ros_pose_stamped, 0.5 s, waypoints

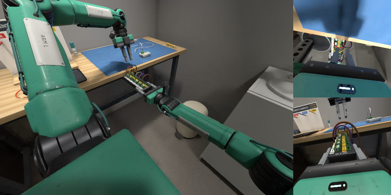R 440 497 812, -2 100 1, 100 2 0, 70. L 459 655 920, 1 -36 -93, 100 2 0, 21. Camera 108 69 1209, 48 57 -66, 77 -64 0
right_pose: {position: {x: 0.4398, y: 0.4974, z: 0.8122}, orientation: {x: -0.494, y: -0.499, z: -0.498, w: 0.508}}
right_gripper: {position: 0.0698}
left_pose: {position: {x: 0.4590, y: 0.6548, z: 0.9197}, orientation: {x: 0.689, y: 0.701, z: -0.130, w: 0.132}}
left_gripper: {position: 0.0208}

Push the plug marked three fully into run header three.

right_pose: {position: {x: 0.4394, y: 0.4949, z: 0.8137}, orientation: {x: -0.492, y: -0.498, z: -0.500, w: 0.510}}
right_gripper: {position: 0.0599}
left_pose: {position: {x: 0.4596, y: 0.6495, z: 0.8878}, orientation: {x: 0.689, y: 0.701, z: -0.130, w: 0.132}}
